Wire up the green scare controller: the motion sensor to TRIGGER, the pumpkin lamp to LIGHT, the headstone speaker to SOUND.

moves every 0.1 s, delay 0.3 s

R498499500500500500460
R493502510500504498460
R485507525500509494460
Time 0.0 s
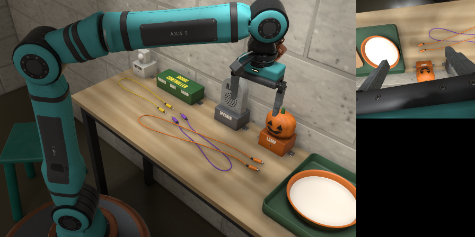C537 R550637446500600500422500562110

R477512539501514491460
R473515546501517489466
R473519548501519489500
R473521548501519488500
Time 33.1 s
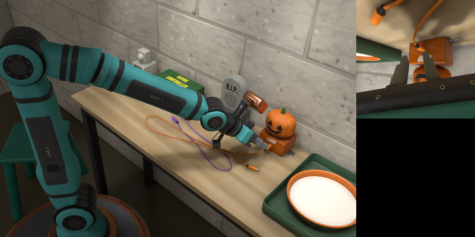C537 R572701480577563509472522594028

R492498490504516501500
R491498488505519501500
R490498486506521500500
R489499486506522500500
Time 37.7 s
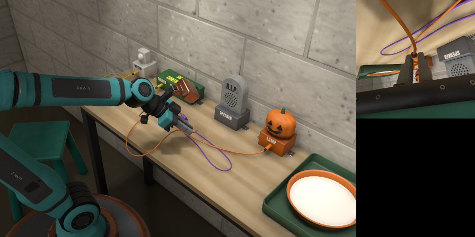C537 R510698497574568502497501600011

R461505552501483501500
R464506554501483501500
R469507556501482501500
R474508559500482501500
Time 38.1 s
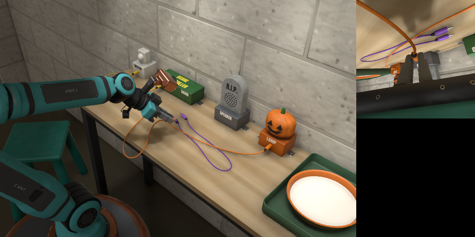C537 R494699514571568517476501597011

R482509561500483501500
R490510563500483501500
R502512562501483501500
R512512560501483500500
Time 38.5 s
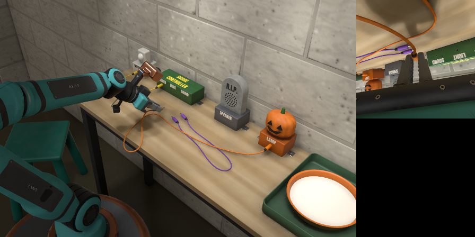C537 R483702534566568532455501589011

R521510551501485500500
R523508540501487500500
R517504524
R509502510
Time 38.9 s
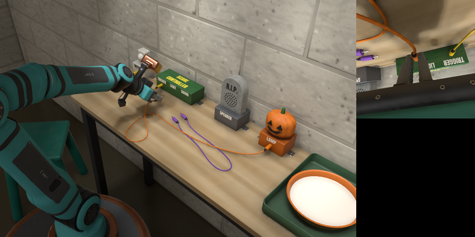C537 R484706557557568546437501578011

hold
hold
hold
hold
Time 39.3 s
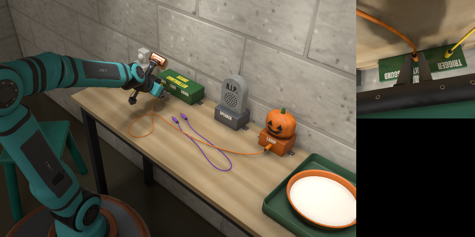C537 R489708565553568551430500572011

hold
R502498503
R505498506
R507498509500499500500
R508499508
R508499507
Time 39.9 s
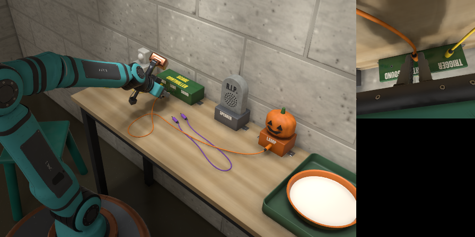C537 R490708566553568551430500572011

R507499507
R506498507
R507498507
R506498506501500499500
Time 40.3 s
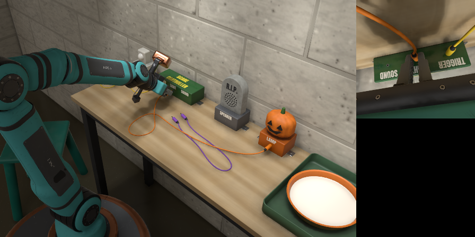C537 R493708569552568551430500571011

hold
hold
hold
R500498501
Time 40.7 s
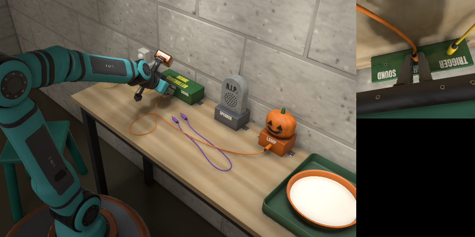C537 R494708570552569550430500571011

R498498498
hold
R498498498
hold
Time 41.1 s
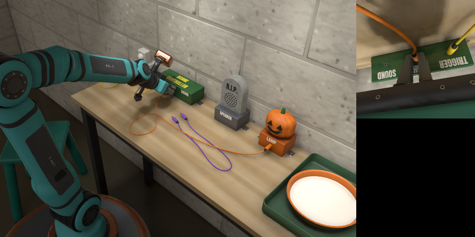C537 R494708570552569550430500572011

hold
R498498498500500500517
hold
hold
hold
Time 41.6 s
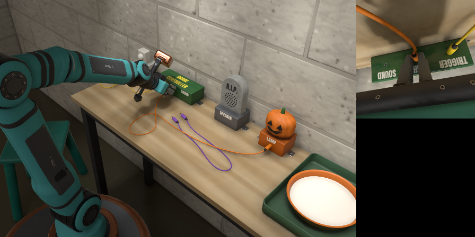C537 R494708570552568551430500571011

hold
hold
hold
hold
hold
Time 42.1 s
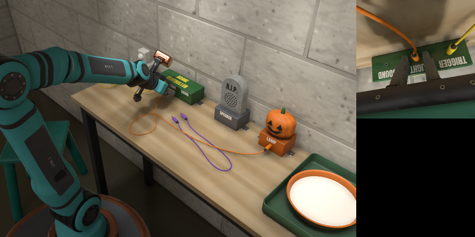C537 R494708570552568551430500571028

hold
R499494497500496500500
R499488496500491500500
R499484494500488500500
R500484493500488500500
R501486492500488500500
R501487491500488500500
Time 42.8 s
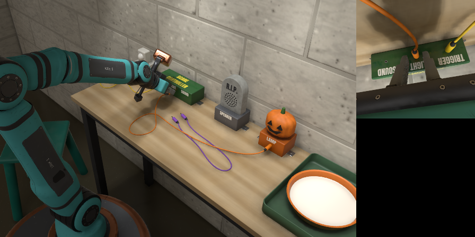C537 R493705569549568554425500566028

R503487489500487500500
R504488487500486500500
R505489484500484500500
R506490481500481500500
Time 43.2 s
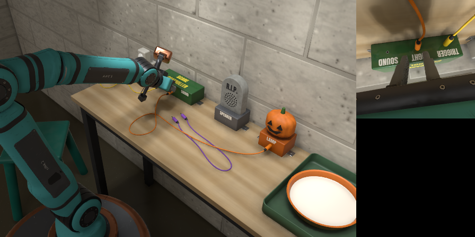C537 R494701566539569561416500554028

R508491478501479500500
R510494476501478500500
R511496475501479499500
R511498475500479499500
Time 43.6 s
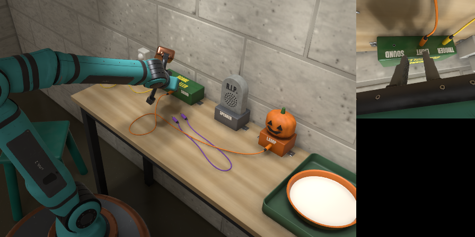C537 R496697560525569568406500535028

R510500475499478500500
R510504475499478500500
R511505475499478500500
R510507475499478500500
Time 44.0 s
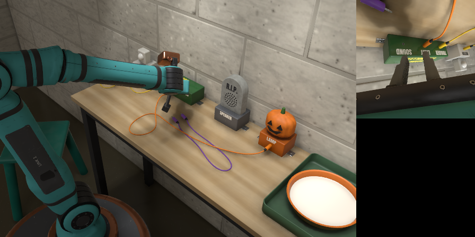C537 R500695550506568574400501508028

R510508476499478501500
R509511476499478501500
R509512478499479501500
R507513480499481500500
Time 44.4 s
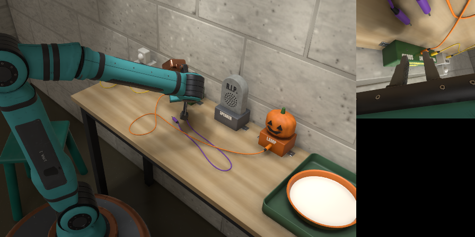C537 R504697541485568572402501479028

R505511485499485500500
R502507491
hold
hold
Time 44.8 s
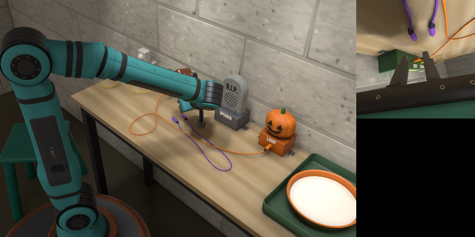C537 R508702533467568566411500455028

hold
hold
hold
hold
R498499501
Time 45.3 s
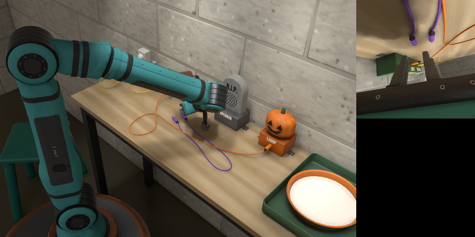C537 R508703532464568564413500451028

hold
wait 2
R497508502500499500500
R496517505
R496521505
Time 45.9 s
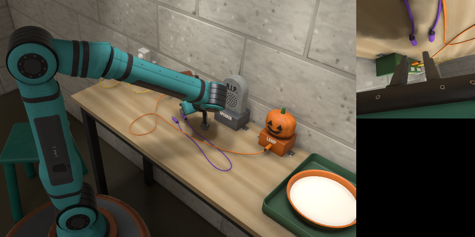C537 R508703532464568564413500451028

R497518504
R498513502
R498508501
R499504500
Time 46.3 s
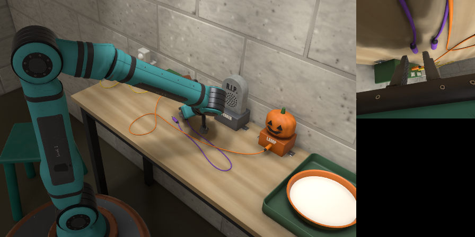C537 R507709534463568563413500450028

hold
hold
R499499499500500500472
hold
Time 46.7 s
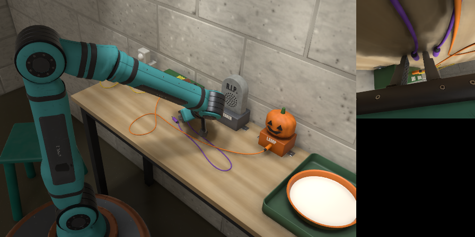C537 R507713534463568563413500450028

hold
hold
hold
hold
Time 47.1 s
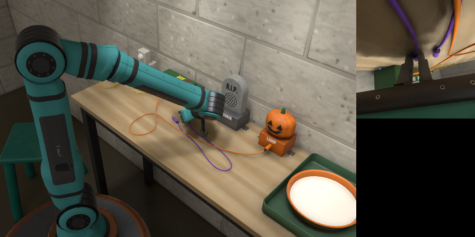C537 R507713534463568563413500450011

R499494501500507499500
R499490502500514499500
R497486503500519499500
R496487505500521500500
R495487507500521500500
R494489508501521500500
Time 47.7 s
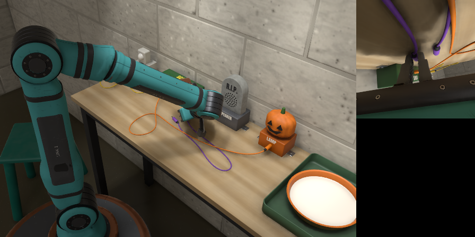C537 R507711534469568566410500457011

R493491509501522499500
R493493509500522499500
R492494510500522499500
R493496511500521500500
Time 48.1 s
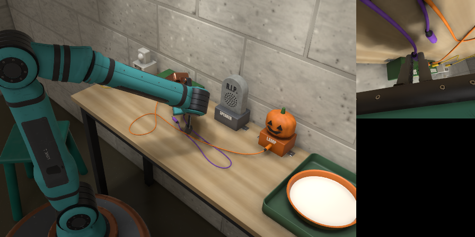C537 R505707537487568572402499483011

R492498511501521500500
R493499511500521499500
R493500511500522499500
R494500512500522499500
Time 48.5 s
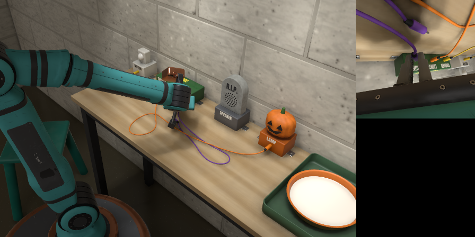C537 R503705541508568573401500511011

R495502512500521500500
R496502511500520500500
R497502510500518500500
R498502508501516500500
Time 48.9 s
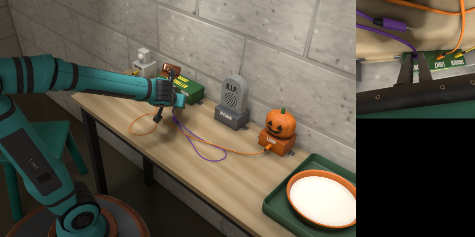C537 R501706545528569567408500538011

R499502507501514500500
R500502507501512500500
R500502507500511499500
R501501505500509499500
